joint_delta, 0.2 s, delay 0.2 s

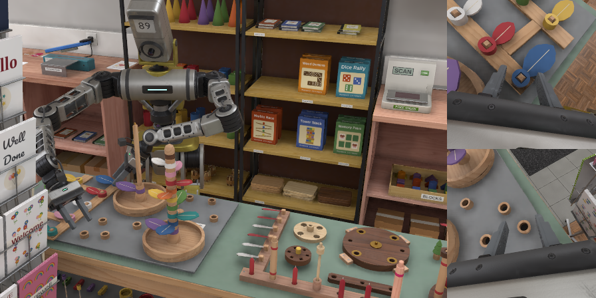R joints 79 35 -89 54 -60 44 -50, 668 -186 925, 45 57 -69, 78 -62 0, 48. L joints 86 14 -108 111 -128 35 35, 352 -137 905, 16 -67 -73, -98 -19 -4, 52. Torso joints 416. Base. Camera 2018 258 1800, -91 0 -42, 0 100 0

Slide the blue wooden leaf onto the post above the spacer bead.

R502501500501500501502500 L501497491498490494510500 T498 B500500500
